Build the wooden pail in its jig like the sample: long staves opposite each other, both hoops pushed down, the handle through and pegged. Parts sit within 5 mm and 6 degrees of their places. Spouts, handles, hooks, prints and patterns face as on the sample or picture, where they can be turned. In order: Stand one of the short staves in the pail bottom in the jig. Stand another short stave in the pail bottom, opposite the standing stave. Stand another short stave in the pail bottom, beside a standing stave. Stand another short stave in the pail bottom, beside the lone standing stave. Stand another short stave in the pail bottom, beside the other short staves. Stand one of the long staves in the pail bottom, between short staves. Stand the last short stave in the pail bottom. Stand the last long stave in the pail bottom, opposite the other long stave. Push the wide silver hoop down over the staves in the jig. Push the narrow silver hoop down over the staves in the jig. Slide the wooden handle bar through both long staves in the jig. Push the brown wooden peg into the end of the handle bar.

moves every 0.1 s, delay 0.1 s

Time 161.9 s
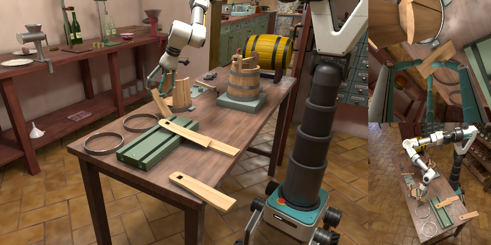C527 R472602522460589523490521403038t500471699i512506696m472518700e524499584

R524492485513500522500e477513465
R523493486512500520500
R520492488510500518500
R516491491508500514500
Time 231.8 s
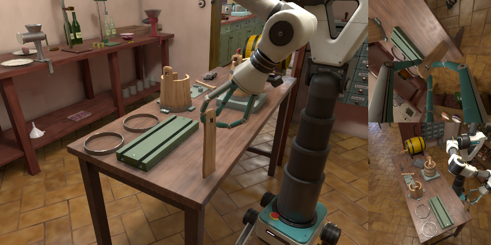C527 R521580408458584534474525407039t500470699i511507695m472517699e507480454

hold
R499494506500502500500
R495488513500504500500
R487479527500507500500
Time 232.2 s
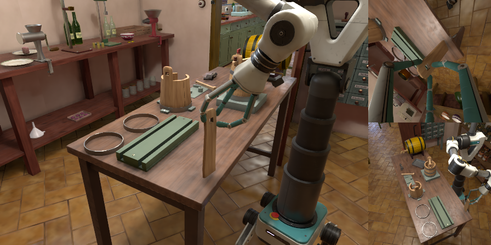C527 R521579409458584534473525407039t500470699i511507695m472517699e507480454

R480473540500510500500
R474473552500512500500
R470478560501513500500e478486562
R468486565501513500500e479491567
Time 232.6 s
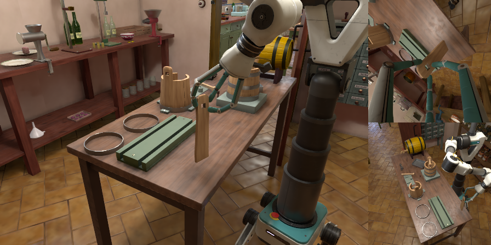C527 R515572421462584538464524410039t500470699i511507695m472517699e502475465

R467493567501513500500e481496570
R467497568501513500500e484500572
R466498569500513500500m514482495
R466499569500513500500
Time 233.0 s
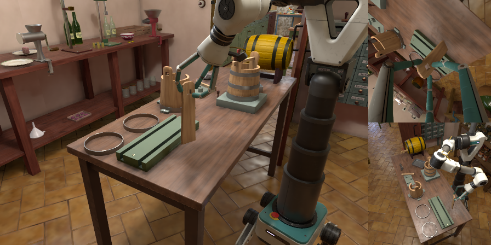C527 R504570441468584543452525416039t500470699i511507695m472517699e496473486

R466499570501512500500
R466499570501512501500
R466499569501512501500e505514578
R467499569501512501500e510515578
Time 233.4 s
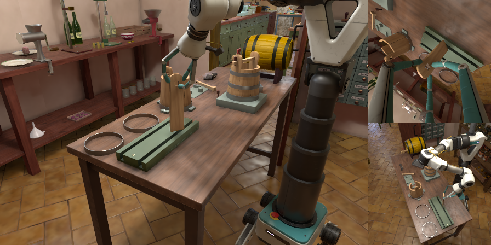C527 R492570466475584547440525424039t500470699i511507695m472517699e494477516

R467498569501512500500
R467498569501513500500
R466498569500513500500
R466499570500513500500
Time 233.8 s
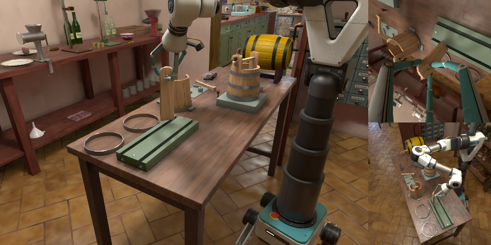C527 R482570487482584550431525432039t500470699i511507695m472517699e499483539

R466499570501512501500
R466499570501512501500
R466499570501512501500
R466499570501512501500
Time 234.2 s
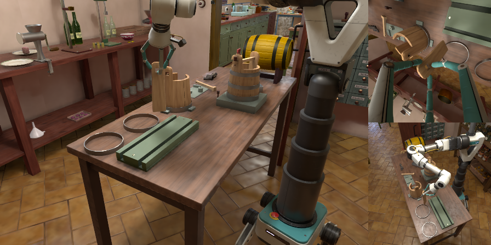C527 R471570508488585552423525442039t500470699i511507695m472517699e507493557

R466499570501512500500
R468498571501512500500e524519531
R470498571501512500500e523515527
R475498573501513501500e523513526
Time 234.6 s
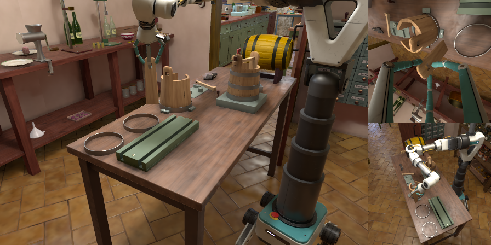C527 R462570527495585553417526451039t500470699i511507695m472517699e513499565

R482499575501513501500e524511525
R491499576501513501500e527510526
R501498575501513501500e530508527
R514497573501513501500e534505529
